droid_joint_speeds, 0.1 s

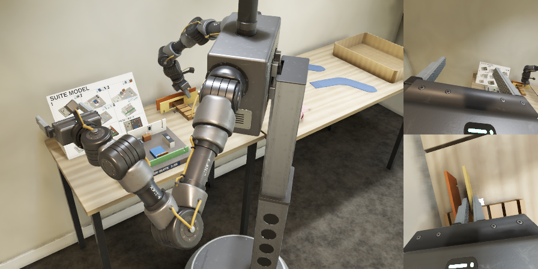R joints 65 42 -116 49 -66 -3 56, 432 -592 866, -28 -33 -90, -76 65 0, 11. L joints 2 56 50 125 -65 12 -99, 466 441 1406, 82 -56 -7, -57 -82 -6, 110. Torso joints 933. Base. Camera -134 1226 2022, 21 -77 -60, -97 -26 1

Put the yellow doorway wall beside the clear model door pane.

[0.00, 0.00, 0.00, -0.01, 0.00, 0.01, -0.01, 1.00, 0.00, 0.00, -0.01, 0.00, 0.00, 0.00, 0.00, 0.00, 0.000, 0.000, 0.000, 0.00]
